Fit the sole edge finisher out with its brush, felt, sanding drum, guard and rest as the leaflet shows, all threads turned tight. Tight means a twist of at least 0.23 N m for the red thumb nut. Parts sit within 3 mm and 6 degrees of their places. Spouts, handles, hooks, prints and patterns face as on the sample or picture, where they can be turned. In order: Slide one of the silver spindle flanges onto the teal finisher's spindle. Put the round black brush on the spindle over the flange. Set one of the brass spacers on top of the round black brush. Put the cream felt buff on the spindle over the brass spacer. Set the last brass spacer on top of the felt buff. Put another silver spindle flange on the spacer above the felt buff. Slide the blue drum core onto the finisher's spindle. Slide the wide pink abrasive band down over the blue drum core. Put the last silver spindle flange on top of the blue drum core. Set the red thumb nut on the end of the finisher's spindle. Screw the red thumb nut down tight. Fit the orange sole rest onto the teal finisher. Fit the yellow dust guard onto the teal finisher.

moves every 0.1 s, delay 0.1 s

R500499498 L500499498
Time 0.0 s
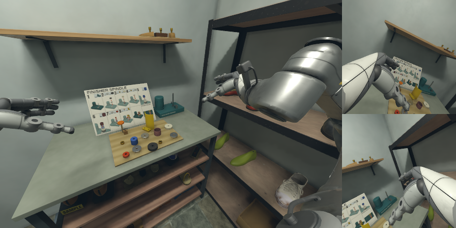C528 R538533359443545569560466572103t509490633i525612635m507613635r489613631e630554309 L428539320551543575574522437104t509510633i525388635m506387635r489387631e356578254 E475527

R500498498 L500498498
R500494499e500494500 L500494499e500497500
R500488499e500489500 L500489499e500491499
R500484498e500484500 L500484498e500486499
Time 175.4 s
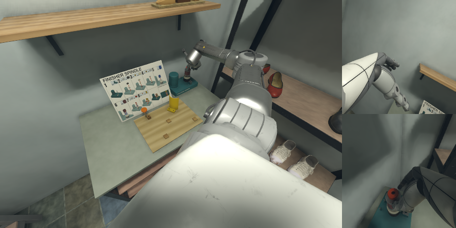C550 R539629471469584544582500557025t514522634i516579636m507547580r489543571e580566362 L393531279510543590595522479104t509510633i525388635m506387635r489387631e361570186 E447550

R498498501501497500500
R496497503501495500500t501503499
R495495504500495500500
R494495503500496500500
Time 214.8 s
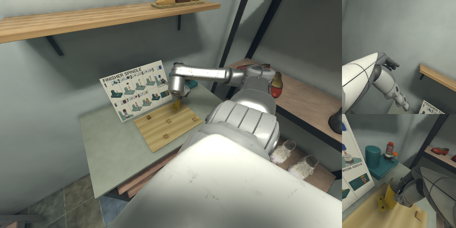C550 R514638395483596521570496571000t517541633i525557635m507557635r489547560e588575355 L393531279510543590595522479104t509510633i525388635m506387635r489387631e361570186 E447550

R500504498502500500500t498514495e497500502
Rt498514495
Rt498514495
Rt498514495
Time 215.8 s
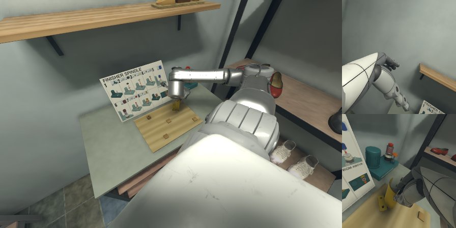C550 R514640395483596524570494571002t517539634i525558636m507558635r489547560e588575355 L393531279510543590595522479104t509510633i525388635m506387635r489387631e361571186 E447550

Rt500499500i500502500m500501500
Rt499495500i500506500m500505500
Rt498491500i500510500m500511500r500498505
Ri500510500m500511500
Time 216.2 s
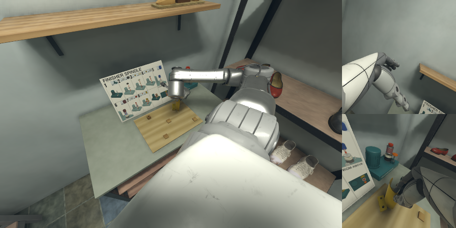C550 R514640395483596524570494571008t516537634i525562635m507561635r489547560e588575355 L393531279510543590595522479104t509510633i525388635m506387635r489387631e361571186 E447550

Rt499495500r500499506
Rt500499500r500499506
Rt500500501r500499505
Rr500498504
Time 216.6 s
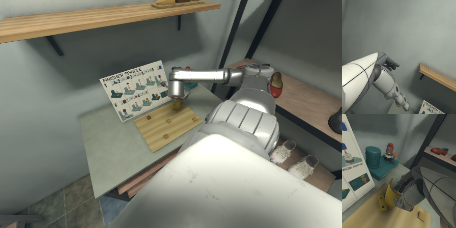C550 R514640395483596524570494571024t515530634i525570635m507570635r489545568e588575355 L393531279510543590595522479104t509510633i525388635m506387635r489387631e361571186 E447550

Rr500499502
R501493499e498493503
R501483499e497479507
R500477498e497473508
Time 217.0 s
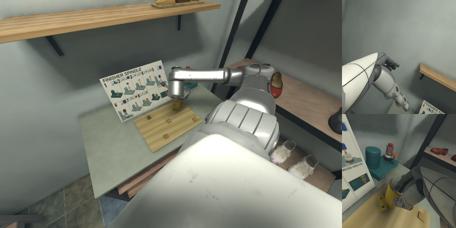C550 R514638395483596524570494571024t515530634i525571635m507570635r489543571e588570356 L393531279510543590595522479104t509510633i525388635m506387635r489387631e361571186 E447550

R500476498
R500482499
R501492499
hold
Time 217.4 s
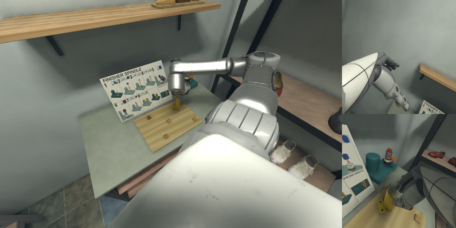C550 R514630395483596524570494571024t515530634i525571635m507571635r489543571e588563358 L393531279510543590595522479104t509510633i525388635m506387635r489387631e361571187 E447550

hold
hold
hold
B499499499
B496491499
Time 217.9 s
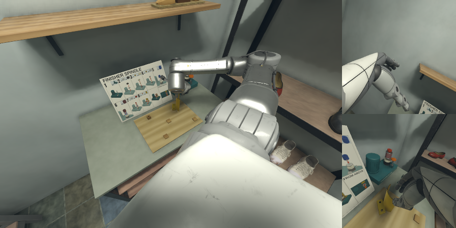C550 R514630395483596524570494571024t515530634i525571635m507571635r489543571e588563357 L393531279510543590595522479104t509510633i525388635m506387635r489387631e361571187 E447550

B492477500
B487465501
B486461500
B488467500
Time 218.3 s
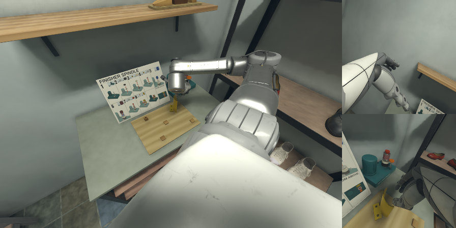C550 R515630396484596524570494571024t515530634i525571635m507571635r489543571e592563359 L393531279510542590595522479104t509510633i525388635m506387635r489387631e364570189 E447550

B493481500
R494496495
hold
hold
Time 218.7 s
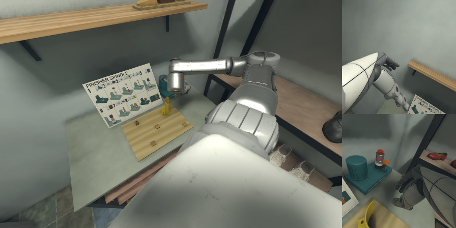C551 R512630394483596524570495571024t515531634i525571635m507571635r489543571e585564357 L391531278509543590595522479104t509510633i525388635m506387635r489387631e359571183 E447550

hold
hold
hold
hold
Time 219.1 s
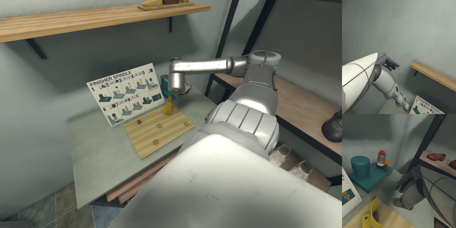C550 R514630395483596524570494571024t515531634i525571635m507571635r489543571e588563357 L393531279510543590595522479104t509510633i525388635m506387635r489387631e361570186 E447550

hold
hold
hold
R501499500500497500500
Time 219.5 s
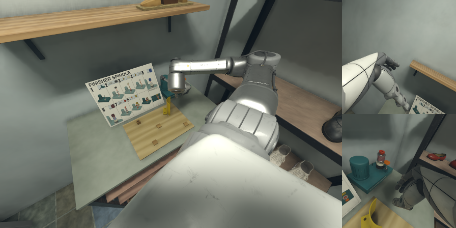C550 R514630395483596524570494571024t515531634i525571635m507571635r489543571e588563358 L393531279510543590595522479104t509510633i525388635m506387635r489387631e361571186 E447550

R500499501500493499500
R497498501500489498500
R495498500499485498500
R494498500499483498500
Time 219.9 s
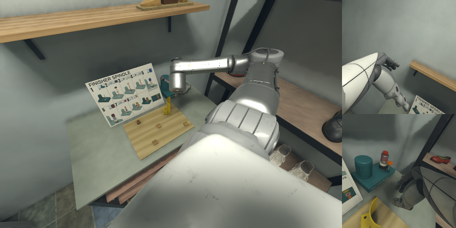C550 R512630396483596521560493580024t515530634i525571635m507571635r489543571e589558357 L393531279510543590595522479104t509510633i525388635m506387635r489387631e360571186 E447550

R494498501500483498500
R495498502500483498500
R495498502499483498500
R495497501499483498500
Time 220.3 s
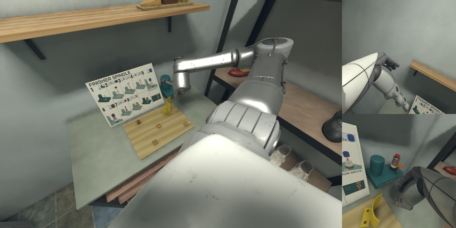C550 R510630397481597515537492593024t515530634i525571635m507571635r489543571e590548356 L393531279510543590595522479104t509510633i525388635m506387635r489387631e361571186 E447550

R494497501500483498500
R494497502500483498500e499484498
R495498502499483498500e498482498
R495498501499483498500e493479500
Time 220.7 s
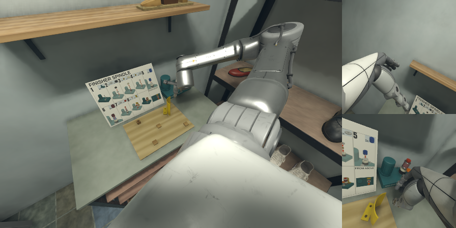C550 R507629398482598509512493599024t515530634i525571635m507571635r489543571e589538355 L393531279510543590595522479104t509510633i525388635m506387635r489387631e361570186 E447550

R494497501500483498500
R494497502500483497500
R495498502499483497500
R495498501499483498500
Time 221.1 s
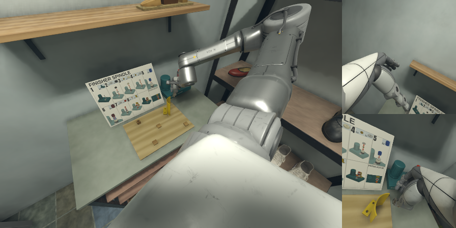C550 R504629399484599504485494599024t515530634i525571635m507571635r489543571e585529356 L393531279510543590595522479104t509510633i525388635m506387635r489387631e361571186 E447550

R495498501499483498500
R494497501499483498500
R494497501499483498500
R495498501499483498500
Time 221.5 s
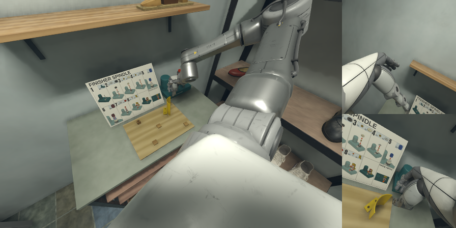C550 R502629400488599498460497591024t515530634i525571635m507571635r489543571e584526356 L393531279510543590595522479104t509510633i525388635m506387635r489387631e361570186 E447550

R495498501500483498500
R495498501500484498500
R495498500499485499500
R496498500499488499500
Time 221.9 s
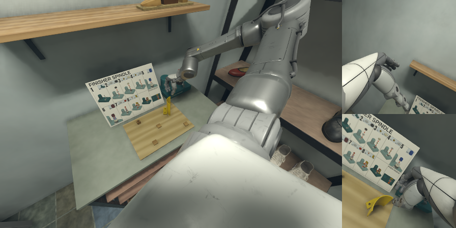C550 R499628401492600495439499579024t515530634i525571635m507571635r489543571e585530356 L393531279510543590595522479104t509510633i525388635m506387635r489387631e361571186 E447550

R497498499500492499500
hold
hold
hold
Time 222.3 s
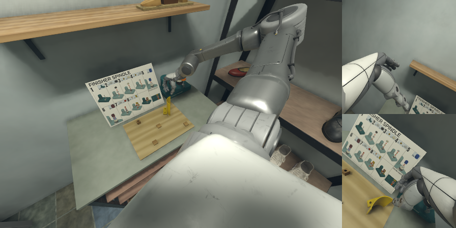C550 R498628401494600494431500573024t515531634i525571635m507571635r489543571e586533356 L393531279510543590595522479104t509510633i525388635m506387635r489387631e361571186 E447550

R500508497
R499517496
R498519496500499501500
R498516496 L501499499
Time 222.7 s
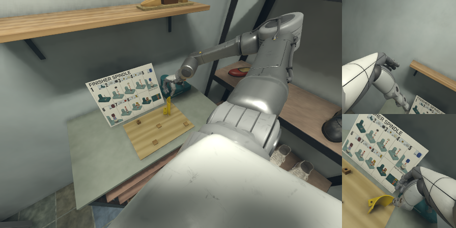C550 R498633401494600494431500572024t515531634i525571635m507571635r489543571e588542357 L393531279510543590595522479104t509510633i525388635m506387635r489387631e361570186 E447550

R499514497
R499511497
R499505497
R501501498
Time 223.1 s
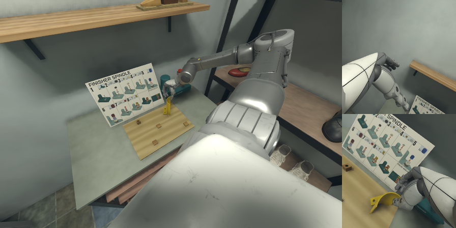C550 R497639400493600494430500572024t515530634i525571635m507571635r489543571e589548357 L393531279510543590595522479104t509510633i525388635m506387635r489387631e361570186 E447550

hold
hold
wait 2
R500499499
hold
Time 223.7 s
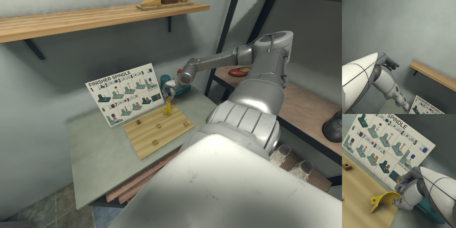C550 R497640400493600494430500572024t515530634i525571635m507571635r489543571e589548357 L393531279510543590595522479104t509510633i525388635m506387635r489387631e361570186 E447550

hold
R500498499
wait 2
Rt501504500i500497500m500497501
Rt501506500i500495500m500496501
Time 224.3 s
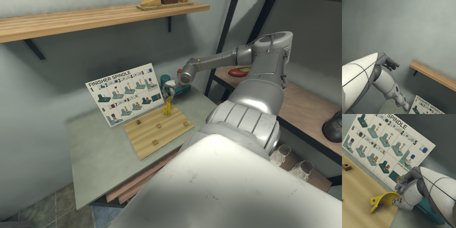C550 R497640400493600494430500572023t515531634i525570635m507570635r489543571e589549357 L393531279510543590595522479104t509510633i525388635m506387635r489387631e361570186 E447550

Rm500495500
Rt501505500i500495500m500494500
Rt501505500i500495500m500494500
Ri500495500m500495500
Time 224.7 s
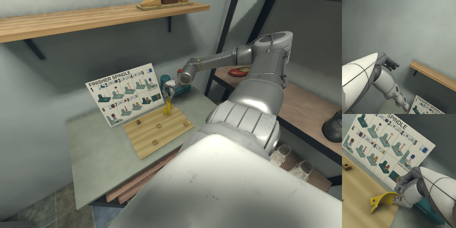C550 R497640400493600494430500572009t516538634i526564636m507563636r489543571e589549357 L393531279510543590595522479104t509510633i525388635m506387635r489387631e361570186 E447550

Rt501505500i500495500m500494500
Rt501505500i500495500m500494500
Rt501505500i500495500m500495500
Rt500501499i500499499m500498499
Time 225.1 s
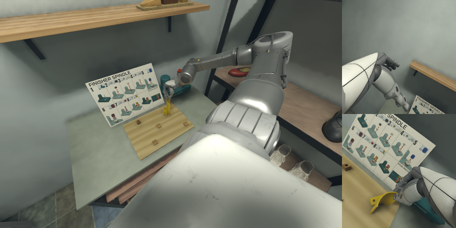C550 R497640400493600494430500572000t517542635i526558636m507558636r489543571e589549357 L393531279510543590595522479104t509510633i525388635m506387635r489387631e361570186 E447550

Rt501508497i499497498m499496497r500500499
Rt501514494i498495497m499494496r500500497
Rt501513495
Rt501511496r500500497
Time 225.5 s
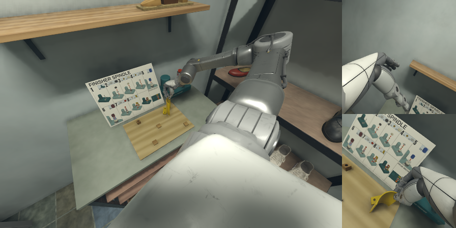C550 R497640400493600494430500572000t517544634i525558635m507557635r489543569e589549357 L393531279510543590595522479104t509510633i525388635m506387635r489387631e361570186 E447550

Rt501510497r500500497
Rt500510497r500500497
Rt500511497r500500497
Rt500511496r500501497
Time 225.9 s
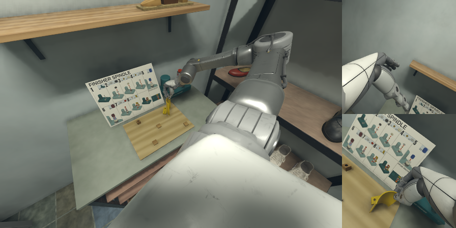C550 R497640400493600494430500572000t517543634i525558635m507557635r489543565e589549357 L393531279510543590595522479104t509510633i525388635m506387635r489387631e361570186 E447550

Rt500511496r500501497
Rt500511496r500501497
Rt500511496r500501498
Rt500511496r500501498
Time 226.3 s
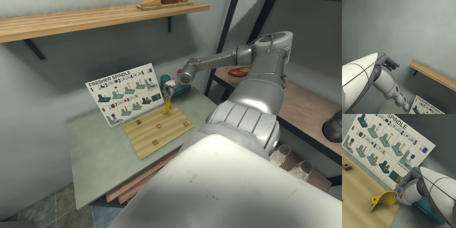C550 R497640400493600494430500572000t517543634i525558635m507557635r489545561e589549357 L393531279510543590595522479104t509510633i525388635m506387635r489387631e361570186 E447550

Rt500511496r500501499
Rt500511496r500502499
Rt500511496m500495498
R500496498t499511496
R500492498t499511496
R501489498t499511496
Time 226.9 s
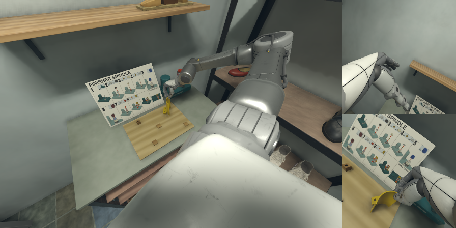C550 R497638400493600494430500572000t517543634i525558635m507557635r489547560e589547357 L393531279510543590595522479104t509510633i525388635m506387635r489387631e361570186 E447550

R501488498t499511496
R500490499t499511496i500495499
Rt499512495i499495498
Rt499514495i499493498m499494497
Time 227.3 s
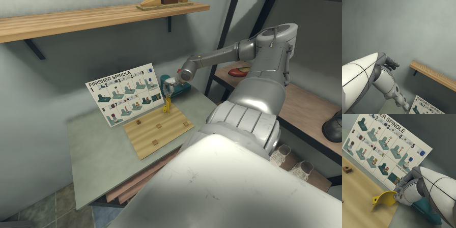C550 R497635400493600494431500572000t517544634i526558635m507557635r489547560e588543357 L393531279510543590595522479104t509510633i525388635m506387635r489387631e361570186 E447550

Rt500516494i498493497m499493496
Rt500516494
R501497498500502500500t500516494i498492497
R502494499500506500500t499516494
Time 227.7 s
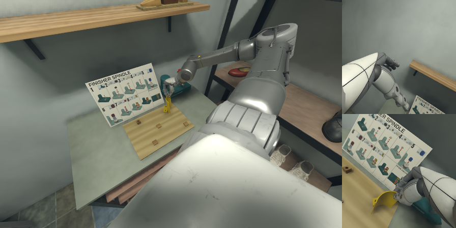C550 R497635400493600494431500573000t517544634i525558635m507556635r489547560e588543357 L393531279510543590595522479104t509510633i525388635m506387635r489387631e361570186 E447550

R505489503500510500500t499516494
R508484508500513500500t499516494
R512477516499516500500t499516494
R517471524497517500500t499516494
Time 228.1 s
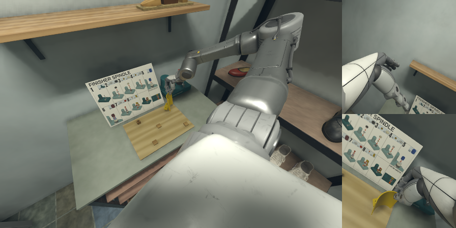C550 R500629404492599494447500585000t517544634i525558635m507556635r489547560e586533356 L393531279510543590595522479104t509510633i525388635m506387635r489387631e361570186 E447550

R519467529497518500500t499516494
R520466530497518501500t499516494m499494497
R520465531497518501500t499516494
R520465532497518501500t499516494
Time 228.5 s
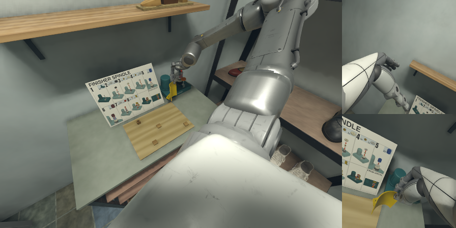C550 R509615418489599492471505596000t517544634i525558635m507556635r489547560e576512354 L393531279510543590595522479104t509510633i525388635m506387635r489387631e361571186 E447550

R518468531497518501500t499516494
R516471530497518501500t499516494
R513475530501512501500t499516494
R509476532508501502500t499516494
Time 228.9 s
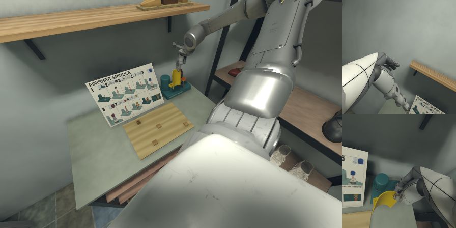C550 R515603433484598492495507600000t517544634i525558635m507556635r489547560e576511353 L393531279510543590595522479104t509510633i525388635m506387635r489387631e361570186 E447550

R505478533514494502500t499516494
R503482533516491502500t498516494
R501484533516491503500t498516494
R500486534516490503500t498516494
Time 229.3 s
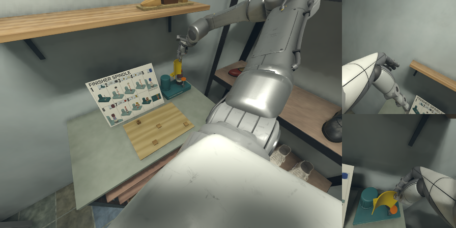C550 R516595449481598511484486598000t517544634i525558635m507556635r489547560e580518355 L393531279510543590595522479104t509510633i525388635m506387635r489387631e361570186 E447550

R500490533516492503500t498515494
R501497531514495502500t498515494
R502508527509501501500t498516494
R501521524502509501500t498516494
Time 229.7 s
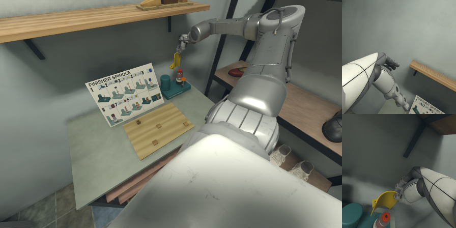C551 R516594464478594526478469592000t517544634i525558635m507556635r489547560e584538359 L393531279510543590595522479104t509510633i525388635m506387635r489387631e360570186 E447550

R500529522497514500500t498515494
R500532521496516499500t498515494
R501531519496516499500t498515494m499494498
R502529517496515499500t498515494
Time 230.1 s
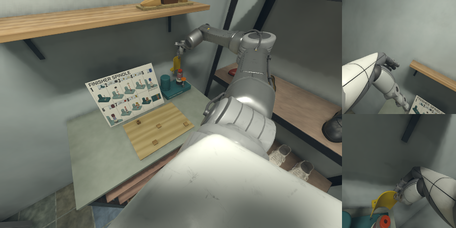C551 R517608474483595524499475597000t517544634i525558635m507556635r489547560e575553366 L393531279510543590595522479104t509510633i525388635m506387635r489387631e361570186 E447550

R503525511493511499500t498515494
R502520504489505500500t497515494
R502514498488501500500t497515494m500494497
R504511494490500500500t496510496i499495498m500496498
